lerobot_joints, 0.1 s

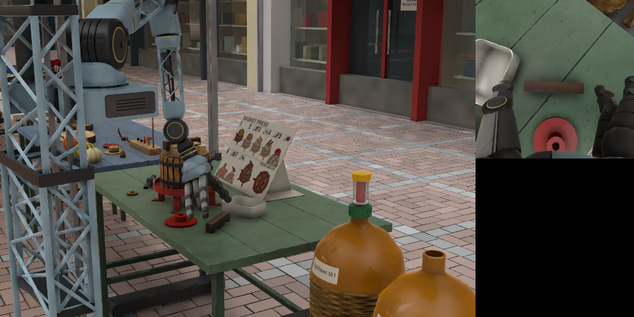R joints -42 68 -9 124 -108 23 -64, 501 115 77, 26 -43 -86, -85 -53 0, 152, tips 0 -93 176, 30 124 157, 0 90 178, -30 125 157. Torso joints 700. Camera -624 -1579 707, 57 79 -23, 81 -58 -1
{"j1.pos": -41.8, "j2.pos": 67.5, "j3.pos": -9.1, "j4.pos": 123.6, "j5.pos": -107.8, "j6.pos": 22.8, "j7.pos": -64.1, "grip.pos": 100, "thumb_x.pos": 0.0, "thumb_y.pos": -92.6, "thumb_z.pos": 176.2, "index_x.pos": 30.3, "index_y.pos": 124.3, "index_z.pos": 157.0, "middle_x.pos": 0.0, "middle_y.pos": 90.5, "middle_z.pos": 178.1, "ring_x.pos": -30.3, "ring_y.pos": 124.5, "ring_z.pos": 156.8, "t1.pos": 700.5}

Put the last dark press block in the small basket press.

{"j1.pos": -40.7, "j2.pos": 70.4, "j3.pos": -8.1, "j4.pos": 121.8, "j5.pos": -110.1, "j6.pos": 23.9, "j7.pos": -61.8, "grip.pos": 98, "thumb_x.pos": 0.0, "thumb_y.pos": -86.9, "thumb_z.pos": 177.2, "index_x.pos": 30.3, "index_y.pos": 124.1, "index_z.pos": 157.3, "middle_x.pos": 0.0, "middle_y.pos": 82.7, "middle_z.pos": 179.7, "ring_x.pos": -30.3, "ring_y.pos": 123.6, "ring_z.pos": 157.7, "t1.pos": 700.5}
